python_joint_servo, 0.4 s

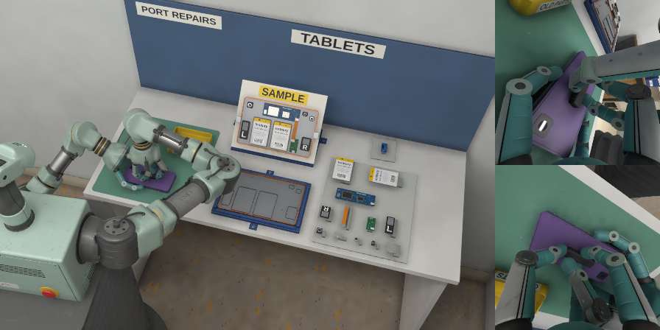R joints 73 36 -71 116 130 -132 43, 433 -155 28, -1 0 -100, 14 99 -1, 21, tips 0 -27 146, 13 7 146, -13 7 146. L joints 36 0 -31 95 -141 104 -80, 434 -145 17, -16 -86 -49, -10 -48 87, 68, tips 0 39 147, 43 -8 146, -43 -8 146. Torso joints 257. Base. Camera -601 -634 1499, 60 10 -79, 16 -99 0
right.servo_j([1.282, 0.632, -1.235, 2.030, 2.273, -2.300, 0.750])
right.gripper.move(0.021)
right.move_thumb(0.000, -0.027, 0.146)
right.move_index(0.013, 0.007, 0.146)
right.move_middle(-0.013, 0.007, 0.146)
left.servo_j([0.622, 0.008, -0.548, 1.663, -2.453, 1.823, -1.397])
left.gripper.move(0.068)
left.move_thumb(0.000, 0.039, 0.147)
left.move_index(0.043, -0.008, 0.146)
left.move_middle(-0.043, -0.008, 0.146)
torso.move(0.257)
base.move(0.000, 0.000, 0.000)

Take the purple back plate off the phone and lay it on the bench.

right.servo_j([1.294, 0.632, -1.237, 2.029, 2.284, -2.300, 0.752])
right.gripper.move(0.026)
right.move_thumb(0.000, 0.008, 0.127)
right.move_index(-0.025, -0.014, 0.110)
right.move_middle(0.025, -0.014, 0.110)
left.servo_j([0.611, 0.015, -0.551, 1.649, -2.455, 1.818, -1.414])
left.gripper.move(0.053)
left.move_index(0.003, -0.029, 0.137)
left.move_middle(-0.009, -0.033, 0.140)
